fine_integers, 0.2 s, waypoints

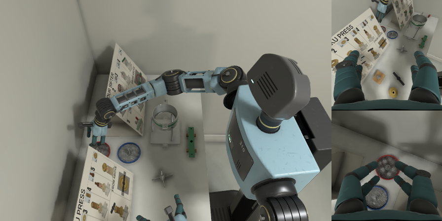R 650 -269 136, 40 4 -91, 23 -97 5, 34, tips 19 -26 131, 19 25 130, -19 25 130, -19 -25 130. L 385 150 331, 33 -72 -61, -92 -40 -3, 112, tips 19 66 131, 19 -66 131, -19 -66 131, -19 66 131. Base. Camera 396 419 1203, -7 -60 -79, -99 11 -1
64993,-26877,13584,30447,3724,6524,3394,1856,-2557,13066,1857,2457,13046,-1857,2457,13047,-1857,-2455,13045,38548,15002,33098,20522,-13736,10338,11170,1856,6612,13103,1857,-6615,13100,-1857,-6615,13100,-1857,6616,13100,0,0,0

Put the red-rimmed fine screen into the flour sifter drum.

66667,-27502,9999,30574,-424,6441,4123,1856,-2789,13112,1857,2897,13136,-1857,2897,13137,-1857,-2897,13135,38539,14998,33087,20507,-13741,10349,11170,1856,6612,13103,1857,-6616,13100,-1857,-6616,13100,-1857,6616,13100,-3,2,1
